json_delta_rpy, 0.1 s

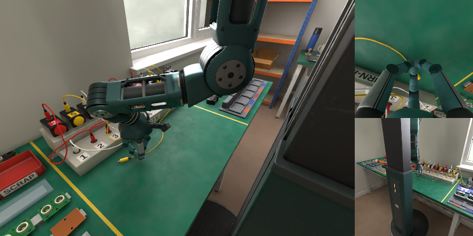R 272 77 33, 0 1 -100, -2 100 1, 0, tips 0 -7 154, 7 4 154, -7 4 155. Base. Camera -44 304 442, 48 -66 -58, -80 -59 2

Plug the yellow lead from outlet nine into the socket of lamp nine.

{"arm": {"position": {"x": 6.9, "y": 7.5, "z": 7.6}, "rotation": {"roll": 0.7, "pitch": -0.6, "yaw": 1.5}, "grip": 0.09, "thumb": {"thumb_x": 0.0, "thumb_y": -6.4, "thumb_z": -0.1}, "index": {"index_x": 6.0, "index_y": 4.0, "index_z": 0.8}, "middle": {"middle_x": -6.0, "middle_y": 4.0, "middle_z": 0.8}}}
